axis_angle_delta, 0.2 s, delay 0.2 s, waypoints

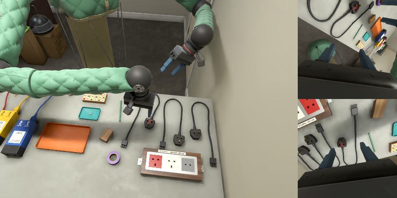R 811 -129 152, -1 0 -100, -72 -70 1, 72. L 717 90 198, -15 -60 -79, -12 -78 62, 70. Camera 1160 -330 802, -48 34 -81, 55 83 2

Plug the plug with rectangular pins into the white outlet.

right position: 0.1 4.9 -4.0; rotation: 0.01 -0.05 -1.00 8.4; gripper: 6.9
left position: 0.0 0.1 0.0; rotation: 0.84 -0.08 0.53 0.1
